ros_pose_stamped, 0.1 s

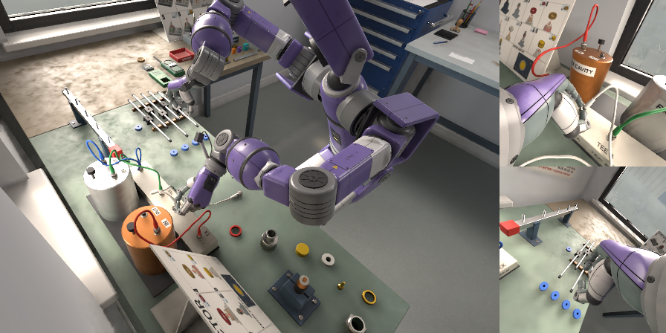R 515 -239 162, 0 0 -100, 44 -90 0, 13, tips 17 27 106, 17 67 108, 6 44 74, -10 41 66. L 627 40 64, 65 -26 -72, -38 -93 0, 3, tips 18 -34 106, 18 -57 108, 7 -45 62, -10 -43 55. Base. Camera 713 503 720, -38 -57 -73, -88 45 11
right_pose: {position: {x: 0.5154, y: -0.2391, z: 0.1616}, orientation: {x: -0.974, y: -0.224, z: -0.002, w: 0.000}}
right_gripper: {position: 0.0129}
right_thumb: {thumb_x: 0.0173, thumb_y: 0.0273, thumb_z: 0.1063}
right_index: {index_x: 0.0173, index_y: 0.0669, index_z: 0.1076}
right_middle: {middle_x: 0.0058, middle_y: 0.0435, middle_z: 0.0738}
right_ring: {ring_x: -0.0097, ring_y: 0.0405, ring_z: 0.0663}
left_pose: {position: {x: 0.6271, y: 0.0397, z: 0.0645}, orientation: {x: 0.909, y: -0.177, z: 0.369, w: 0.073}}
left_gripper: {position: 0.0027}
left_thumb: {thumb_x: 0.0183, thumb_y: -0.0336, thumb_z: 0.1064}
left_index: {index_x: 0.0183, index_y: -0.0574, index_z: 0.1083}
left_middle: {middle_x: 0.0068, middle_y: -0.0451, middle_z: 0.0624}
left_ring: {ring_x: -0.0100, ring_y: -0.0434, ring_z: 0.0552}
base: {forward: 0.0000, left: 0.0000, turn_left: 0.000}

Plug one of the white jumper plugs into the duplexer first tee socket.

right_pose: {position: {x: 0.5155, y: -0.2392, z: 0.1624}, orientation: {x: -0.974, y: -0.225, z: -0.002, w: 0.001}}
right_gripper: {position: 0.0131}
right_thumb: {thumb_x: 0.0174, thumb_y: 0.0278, thumb_z: 0.1063}
right_index: {index_x: 0.0173, index_y: 0.0664, index_z: 0.1078}
right_middle: {middle_x: 0.0057, middle_y: 0.0434, middle_z: 0.0738}
right_ring: {ring_x: -0.0097, ring_y: 0.0407, ring_z: 0.0658}
left_pose: {position: {x: 0.6407, y: 0.0345, z: 0.0596}, orientation: {x: 0.898, y: -0.175, z: 0.397, w: 0.078}}
left_gripper: {position: 0.0000}
left_thumb: {thumb_x: 0.0182, thumb_y: -0.0416, thumb_z: 0.1019}
left_index: {index_x: 0.0201, index_y: -0.0485, index_z: 0.1023}
left_middle: {middle_x: 0.0068, middle_y: -0.0449, middle_z: 0.0631}
left_ring: {ring_x: -0.0100, ring_y: -0.0435, ring_z: 0.0553}
